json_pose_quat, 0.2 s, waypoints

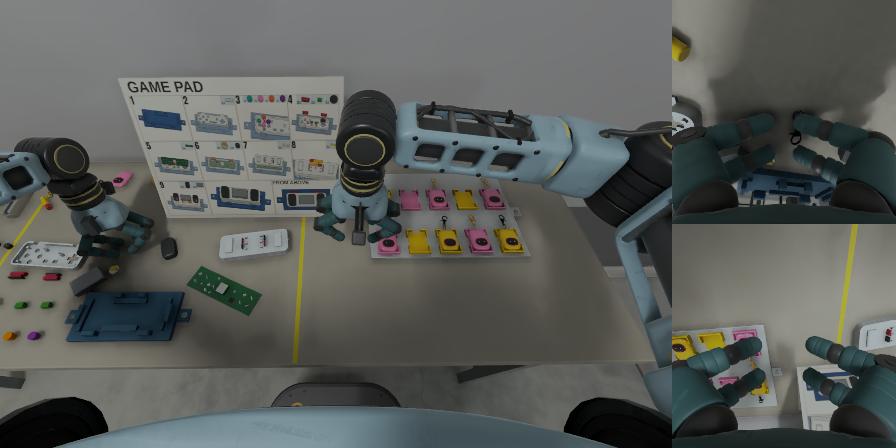R 397 -35 881, 0 0 -100, 7 100 0, 38, tips 18 -27 111, 19 27 111, -19 27 111, -19 -27 111. L 415 437 778, -24 -8 -97, 31 -95 0, 16, tips 18 16 109, 19 -16 109, -19 -16 110, -19 17 109. Base. Head 0 56. Camera 123 1 1318, 56 0 -83, 0 -100 0
{"right": {"position": [0.397, -0.035, 0.881], "rotation": [0.001, -0.033, -0.999, 0.000], "gripper": 0.038, "thumb": [0.018, -0.027, 0.111], "index": [0.019, 0.027, 0.111], "middle": [-0.019, 0.027, 0.111], "ring": [-0.019, -0.027, 0.111]}, "left": {"position": [0.415, 0.437, 0.778], "rotation": [0.021, 0.979, 0.157, -0.126], "gripper": 0.016, "thumb": [0.018, 0.016, 0.109], "index": [0.019, -0.016, 0.109], "middle": [-0.019, -0.016, 0.110], "ring": [-0.019, 0.017, 0.109]}, "base": [0.000, 0.000, 0.000], "head": [0.001, 0.979]}

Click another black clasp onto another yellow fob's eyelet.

{"right": {"position": [0.397, -0.034, 0.881], "middle": [-0.019, 0.026, 0.111]}, "left": {"position": [0.415, 0.438, 0.788], "rotation": [0.021, 0.979, 0.156, -0.127], "gripper": 0.017, "thumb": [0.019, 0.017, 0.109], "middle": [-0.019, -0.016, 0.109], "ring": [-0.019, 0.016, 0.109]}, "head": [-0.001, 0.977]}
